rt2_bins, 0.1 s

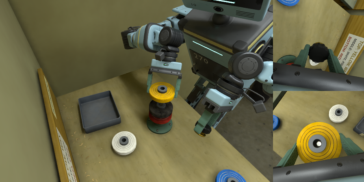R 503 65 200, 45 35 -82, 60 -80 -1, 96. L 531 278 228, 54 3 -84, 84 -1 54, 44. Camera 864 425 675, -41 -61 -68, -81 58 -3

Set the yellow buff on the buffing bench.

0 130 114 132 128 128 121 58 128 128 128 128 128 128 177
